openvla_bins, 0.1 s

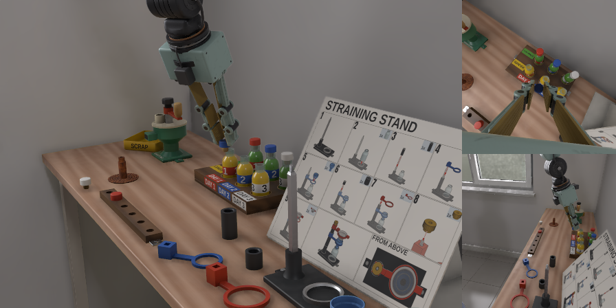R -16 -47 1559, 28 77 57, 81 13 -57, 25. Base. Camera 554, -5 -96 -28

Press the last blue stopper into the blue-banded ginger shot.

136 127 132 128 128 128 0 128 128 128
